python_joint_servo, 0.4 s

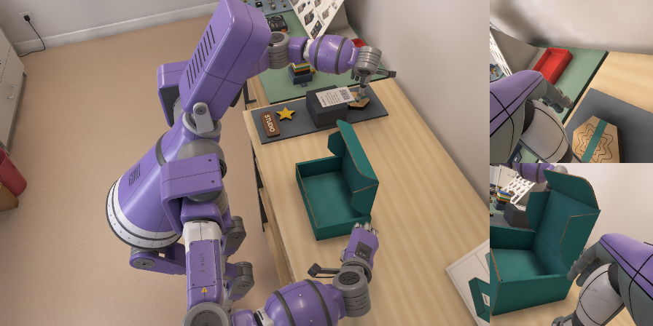R joints 121 100 -94 111 144 -53 -54, 407 -311 970, 5 45 -89, 65 66 38, 52, tips 15 13 125, 21 80 125, 4 80 125, -12 82 122. L joints 120 31 -85 69 51 -107 96, 640 275 937, -11 5 -99, -39 -92 0, 91, tips 15 7 125, 21 -98 127, 4 -100 125, -13 -101 122. Torso joints 359. Base. Camera 159 -756 1898, 3 64 -77, 98 -16 -10
right.servo_j([2.116, 1.746, -1.637, 1.945, 2.520, -0.920, -0.935])
right.gripper.move(0.052)
right.move_thumb(0.015, 0.013, 0.125)
right.move_index(0.021, 0.080, 0.125)
right.move_middle(0.004, 0.080, 0.125)
right.move_ring(-0.012, 0.082, 0.122)
left.servo_j([2.092, 0.540, -1.486, 1.199, 0.898, -1.865, 1.668])
left.gripper.move(0.091)
left.move_thumb(0.015, 0.007, 0.125)
left.move_index(0.021, -0.098, 0.127)
left.move_middle(0.004, -0.100, 0.125)
left.move_ring(-0.013, -0.101, 0.122)
torso.move(0.359)
base.move(0.000, 0.000, 0.000)

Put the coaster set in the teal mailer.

right.servo_j([2.116, 1.748, -1.637, 1.947, 2.519, -0.919, -0.934])
right.gripper.move(0.051)
right.move_thumb(0.015, 0.014, 0.125)
right.move_index(0.021, 0.079, 0.125)
right.move_ring(-0.013, 0.081, 0.122)
left.servo_j([2.024, 0.499, -1.486, 1.133, 0.869, -1.834, 1.732])
left.gripper.move(0.092)
left.move_thumb(0.015, 0.005, 0.125)
left.move_index(0.021, -0.102, 0.125)
left.move_middle(0.004, -0.099, 0.125)
left.move_ring(-0.013, -0.102, 0.122)
